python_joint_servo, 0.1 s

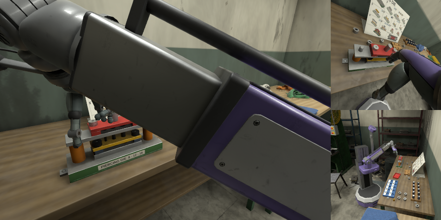R joints -87 116 109 -40 -109 71, 186 544 171, 0 0 -100, 100 0 0, 93, tips 15 -10 122, 23 103 119, 6 105 123, -9 32 82, -20 33 76. Torso joints 471. Base. Camera -103 337 323, 93 14 -33, 15 -99 0
arm.servo_j([-1.523, 2.030, 0.109, -0.690, -1.905, 1.246])
arm.gripper.move(0.093)
arm.move_thumb(0.015, -0.010, 0.122)
arm.move_index(0.023, 0.103, 0.119)
arm.move_middle(0.006, 0.105, 0.123)
arm.move_ring(-0.009, 0.032, 0.082)
arm.move_little(-0.020, 0.033, 0.076)
torso.move(0.471)
base.move(0.000, 0.000, 0.000)

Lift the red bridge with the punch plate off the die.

arm.servo_j([-1.522, 2.035, 0.110, -0.691, -1.906, 1.239])
arm.move_thumb(0.015, -0.008, 0.122)
arm.move_index(0.023, 0.102, 0.120)
arm.move_middle(0.006, 0.104, 0.123)
arm.move_ring(-0.009, 0.031, 0.079)
arm.move_little(-0.018, 0.033, 0.072)
